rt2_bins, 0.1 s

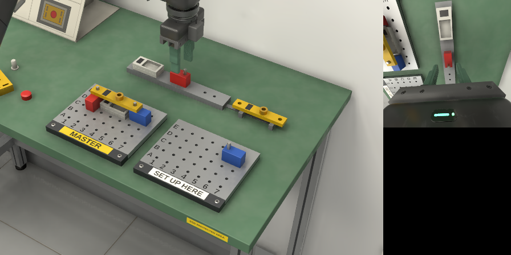R 710 145 981, 0 -1 -100, 90 44 -1, 44. Base. Camera 96 -817 1836, 41 61 -68, 84 -54 2

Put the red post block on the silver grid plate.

0 128 129 127 128 128 128 153 128 128 128
